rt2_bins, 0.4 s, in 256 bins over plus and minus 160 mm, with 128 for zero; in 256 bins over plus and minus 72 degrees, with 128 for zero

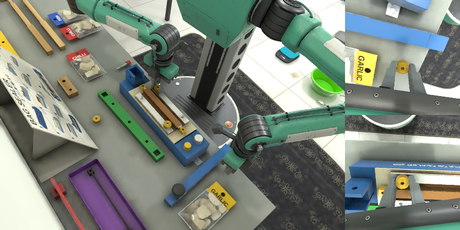R 439 66 94, 0 0 -100, -9 100 0, 24. L 472 430 51, -1 0 -100, -100 -1 1, 23. Base. Camera 966 497 854, -50 -33 -80, -68 72 13

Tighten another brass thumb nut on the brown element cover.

0 128 128 128 128 128 36 255 128 128 128 128 128 128 255 128 128 128
